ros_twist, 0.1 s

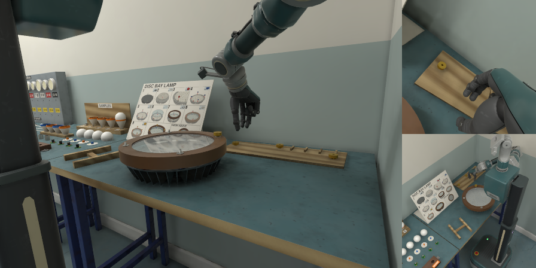R 457 -238 113, 0 0 -100, 100 -3 0, 36, tips 15 21 125, 23 72 125, 7 72 125, -10 41 65, -21 39 60. Base. Camera -248 -545 249, 82 54 -21, 54 -84 -5

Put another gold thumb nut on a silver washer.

twist: {linear: {x: 0.229, y: -0.109, z: -0.085}, angular: {x: -0.01, y: -0.09, z: 0.50}}
gripper: {position: 0.035}
thumb: {thumb_x: 0.000, thumb_y: 0.000, thumb_z: 0.000}
index: {index_x: 0.000, index_y: 0.000, index_z: 0.000}
middle: {middle_x: 0.000, middle_y: 0.000, middle_z: 0.000}
ring: {ring_x: 0.000, ring_y: 0.000, ring_z: 0.000}
little: {little_x: 0.000, little_y: 0.000, little_z: 0.000}
cmd_vel: {linear: {x: 0.000, y: 0.000}, angular: {z: 0.00}}
